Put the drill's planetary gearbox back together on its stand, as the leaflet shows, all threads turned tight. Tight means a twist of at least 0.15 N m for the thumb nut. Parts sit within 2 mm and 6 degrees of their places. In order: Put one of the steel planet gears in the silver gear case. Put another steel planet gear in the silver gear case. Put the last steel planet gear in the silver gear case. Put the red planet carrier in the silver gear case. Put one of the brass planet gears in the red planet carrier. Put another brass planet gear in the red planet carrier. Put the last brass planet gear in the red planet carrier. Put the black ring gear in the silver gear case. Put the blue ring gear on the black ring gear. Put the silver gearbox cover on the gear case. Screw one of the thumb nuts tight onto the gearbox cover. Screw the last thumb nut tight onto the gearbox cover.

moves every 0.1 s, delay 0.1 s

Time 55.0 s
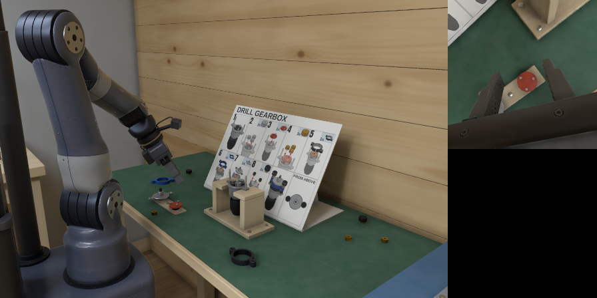C516 R465602513549586513526500403053e422500442

R496522500
R499513499500501501500
hold
R500501500
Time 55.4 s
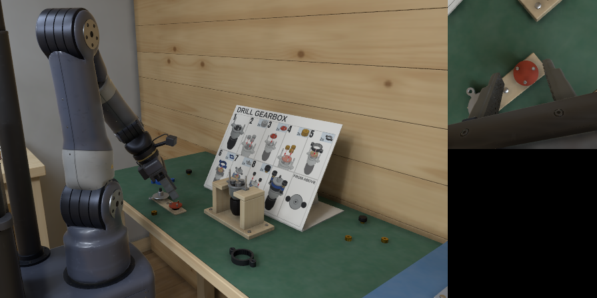C516 R463611513549587511522500403053e424499449

hold
hold
R502504500
R504509500500501500500
R505514500
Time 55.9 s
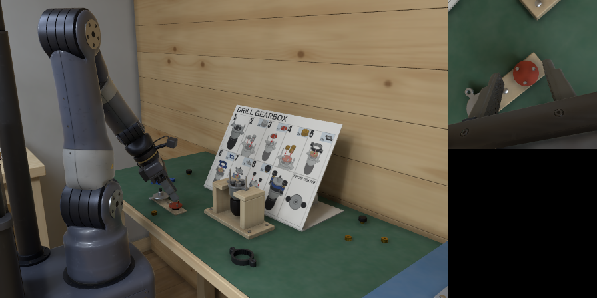C516 R464613513549587511522500402053e424499452

R504515500
R502512500
R501507500
R500503500
